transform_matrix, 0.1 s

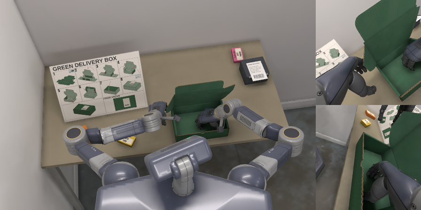R 520 -114 820, -2 -9 -100, 28 95 -9, 50, tips 16 14 124, 21 78 125, 4 80 125, -12 80 121, -28 83 109. L 511 87 942, 13 -16 -98, -99 -2 -13, 53, tips 15 -13 125, 21 -82 125, 4 -80 126, -13 -81 122, -28 -83 109. Base. Camera -439 0 2539, 53 6 -84, 5 -100 -5
right matrix: -0.959 0.282 -0.019 0.520 0.283 0.955 -0.093 -0.114 -0.008 -0.094 -0.996 0.820; gripper: 0.050; thumb: 0.016 0.014 0.124; index: 0.021 0.078 0.125; middle: 0.004 0.080 0.125; ring: -0.012 0.080 0.121; little: -0.028 0.083 0.109
left matrix: -0.001 -0.991 0.133 0.511 -0.988 -0.020 -0.155 0.087 0.157 -0.132 -0.979 0.942; gripper: 0.053; thumb: 0.015 -0.013 0.125; index: 0.021 -0.082 0.125; middle: 0.004 -0.080 0.126; ring: -0.013 -0.081 0.122; little: -0.028 -0.083 0.109
base: 0.000 0.000 0.000

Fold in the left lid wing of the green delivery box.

right matrix: -0.959 0.282 -0.027 0.520 0.283 0.952 -0.119 -0.116 -0.008 -0.122 -0.993 0.810; gripper: 0.059; index: 0.021 0.092 0.125; middle: 0.003 0.082 0.126
left matrix: 0.008 -0.991 0.134 0.510 -0.988 -0.028 -0.154 0.081 0.157 -0.131 -0.979 0.942; gripper: 0.061; thumb: 0.015 -0.006 0.125; index: 0.022 -0.086 0.126; middle: 0.004 -0.088 0.126; ring: -0.013 -0.088 0.122; little: -0.028 -0.090 0.109
